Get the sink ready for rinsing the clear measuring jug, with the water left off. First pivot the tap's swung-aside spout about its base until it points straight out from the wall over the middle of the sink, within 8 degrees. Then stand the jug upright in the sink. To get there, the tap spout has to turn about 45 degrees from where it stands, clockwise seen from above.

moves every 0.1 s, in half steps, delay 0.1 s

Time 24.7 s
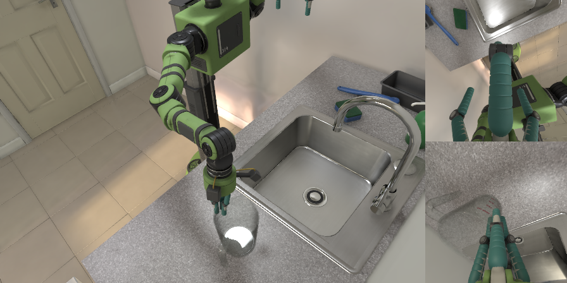C546 R485680358493598483431507572007e451635425 L554600482500600500434500425102e552570546

hold
hold
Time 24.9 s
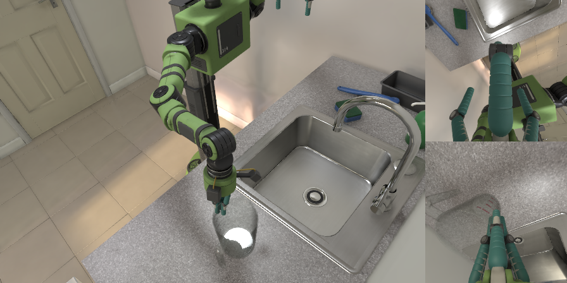C546 R486680358492598483431507572006e451635425 L554600482500600500434500425102e552570546

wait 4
R500496500
hold
hold
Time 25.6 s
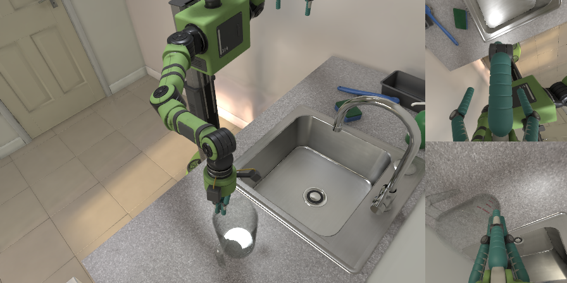C546 R486679358493598483431507572006e451635424 L554600482500600500434500425102e552570546

hold
hold
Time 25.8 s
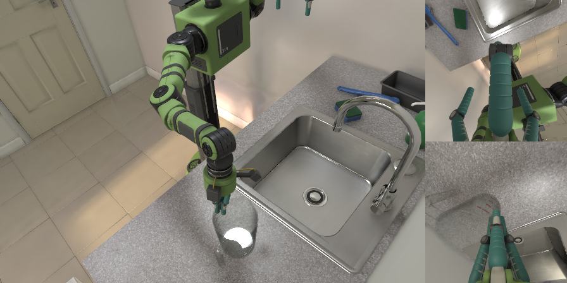C546 R486679358493598483431507572006e451634424 L554600482500600500434500425102e552570546

R502484501
R502468501
R502446501
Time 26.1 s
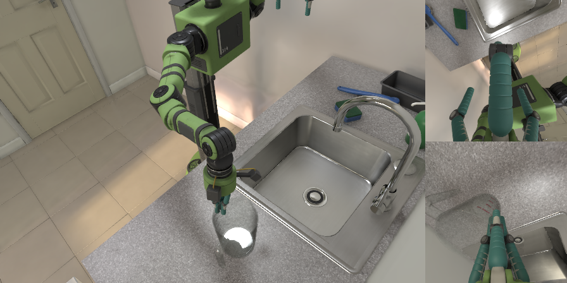C546 R486679358493598483431507572006e451634424 L554600482500600500434500425102e552570546

R500434500
R500434500
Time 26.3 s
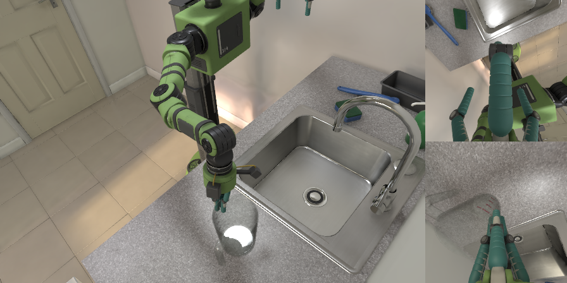C546 R486674358493598483431507572006e452632424 L554600482500600500434500425102e552570546

R499446502
R500466500
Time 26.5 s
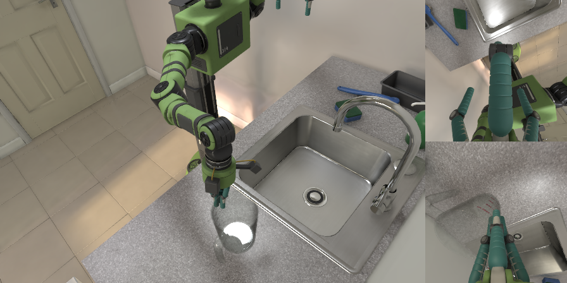C546 R486669358493598483431507572006e454630424 L554600482500600500434500425102e552570546

hold
hold
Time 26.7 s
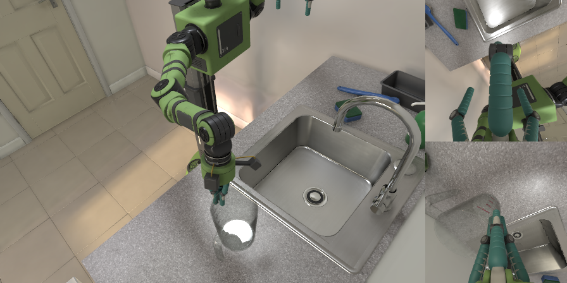C546 R486667358493598483431507572006e454629424 L554600482500600500434500425102e552570546

hold
hold
R509498512
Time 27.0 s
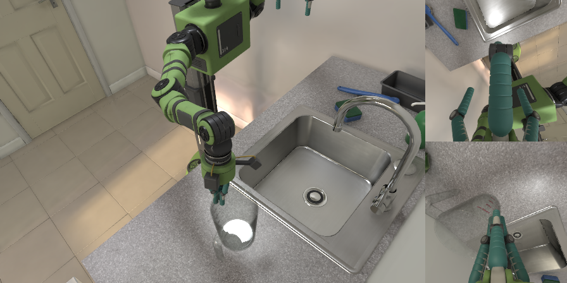C546 R486667358493598483431507572006e454629424 L554600482500600500434500425102e552570546

R522496526498498499500
R544496552498496499500
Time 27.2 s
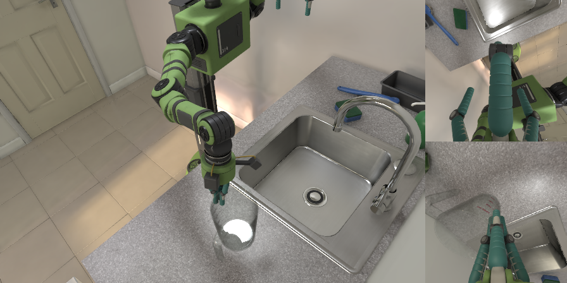C546 R486667358493598483431507572006e454629424 L554600482500600500434500425102e552570546

R565494573498494499500
R581494593500490500500
